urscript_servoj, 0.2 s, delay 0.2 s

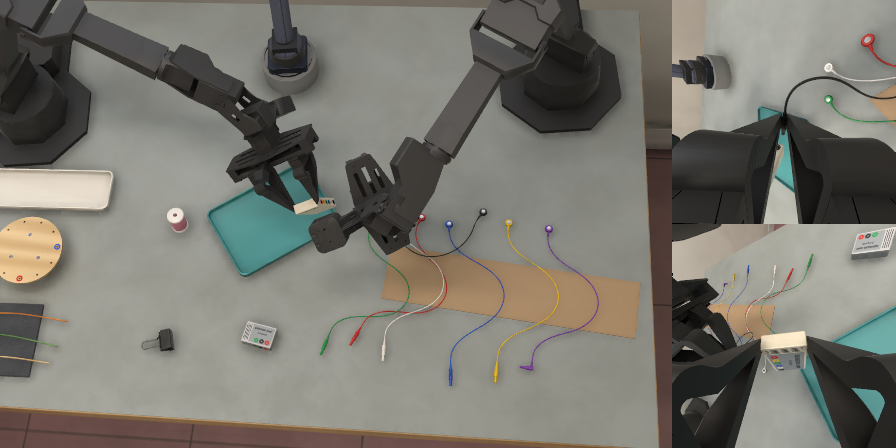R joints 67 21 87 -28 36 -90, 334 35 140, 49 45 -75, 5 -87 -49, 39. L joints 38 27 81 33 92 -31, 320 129 115, -57 -25 -78, 70 35 -62, 5. Camera 1062 192 1541, -44 -7 -90, 2 100 -9
servoj([1.1723, 0.3712, 1.5170, -0.4868, 0.6345, -1.5776]) # right
rq_move(103) # right
servoj([0.6582, 0.4738, 1.4120, 0.5764, 1.6136, -0.5479]) # left
rq_move(238) # left

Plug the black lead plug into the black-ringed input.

rq_move(120) # right
servoj([0.6808, 0.5082, 1.3568, 0.5877, 1.6242, -0.5106]) # left
rq_move(255) # left
